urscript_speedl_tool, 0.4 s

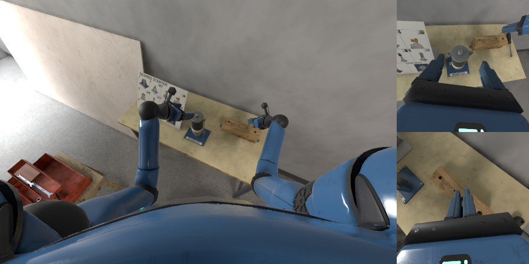R 333 742 525, -27 77 58, 91 0 42, 9. L -67 559 454, 50 67 55, 74 0 -68, 80. Base. Camera 922, 0 86 51, 100 0 0

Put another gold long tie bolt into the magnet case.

speedl(in_tool([0.109, 0.000, -0.131, 0.00, 0.00, 0.00]), a=5) # right
rq_move(255) # right
speedl(in_tool([0.000, 0.000, 0.000, 0.00, 0.00, 0.00]), a=5) # left
rq_move(38) # left
set_base([0.000, 0.000, 0.000])
